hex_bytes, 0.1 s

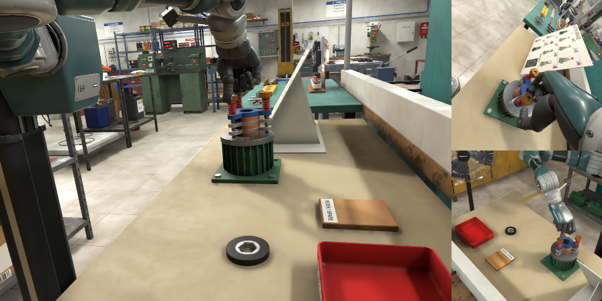R 9 98 682, -1 100 0, 26 0 97, 20, tips 17 22 106, 17 71 108, 7 43 74, -10 40 66, -21 39 60. Base. Camera 264, -2 28 96, 100 7 0

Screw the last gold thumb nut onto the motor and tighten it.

7FE804804800800800CB680680E7FF800800800800800800800800800800800800800800800
